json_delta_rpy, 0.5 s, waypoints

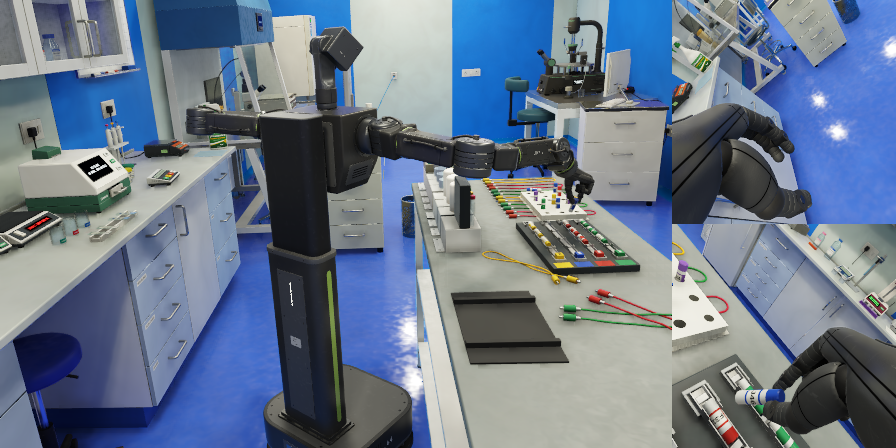R 406 -634 113, 13 3 -99, 85 -51 10, 4, tips 13 27 104, 13 49 106, 6 38 54, -8 35 48, -18 35 44. L 280 532 135, 0 0 -100, -67 -74 0, 36, tips 13 -15 105, 20 -64 105, 6 -64 105, -8 -34 55, -18 -33 50. Base. Camera -1220 -1184 614, 69 64 -32, 66 -75 -6

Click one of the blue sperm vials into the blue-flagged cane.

{"right": {"position": {"x": -179.3, "y": -68.0, "z": -14.0}, "rotation": {"roll": 25.0, "pitch": -9.5, "yaw": -18.0}, "grip": 0.00, "thumb": {"thumb_x": 0.6, "thumb_y": 7.8, "thumb_z": -2.1}, "index": {"index_x": 1.0, "index_y": -7.6, "index_z": -2.3}, "middle": {"middle_x": 0.0, "middle_y": -0.6, "middle_z": 0.5}, "ring": {"ring_x": 0.0, "ring_y": 0.1, "ring_z": -0.1}, "little": {"little_x": 0.2, "little_y": 0.0, "little_z": -0.1}}, "left": {"position": {"x": -0.5, "y": 0.0, "z": 0.1}, "thumb": {"thumb_x": -0.2, "thumb_y": -0.1, "thumb_z": 0.2}, "middle": {"middle_x": 0.0, "middle_y": -0.9, "middle_z": 0.3}, "ring": {"ring_x": 0.0, "ring_y": 0.0, "ring_z": 0.1}, "little": {"little_x": 0.1, "little_y": 0.0, "little_z": 0.0}}, "base": {"forward": -0.1, "left": -0.1, "turn_left": 0.0}}
